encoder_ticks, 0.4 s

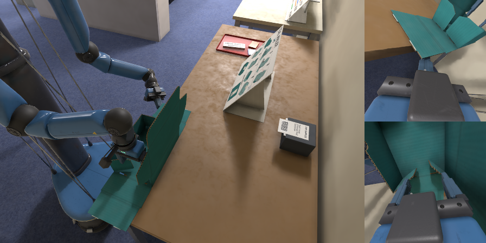R joints -14 13 93 1 -105 -77, 504 -107 887, 2 1 -100, 100 2 2, 82. L joints 45 -4 63 76 -81 -103, 417 252 775, 68 -68 -29, -61 -74 29, 0. Torso joints 736. Base. Camera 811 -391 1547, -26 60 -75, 92 40 0
1890,2199,3105,2055,851,1168,82,2559,2001,2765,2909,1124,881,0,736,0,0,2048

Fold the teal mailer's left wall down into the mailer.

1891,2194,3081,2051,868,1161,83,2504,1940,3066,2805,1074,1229,37,735,0,0,2048
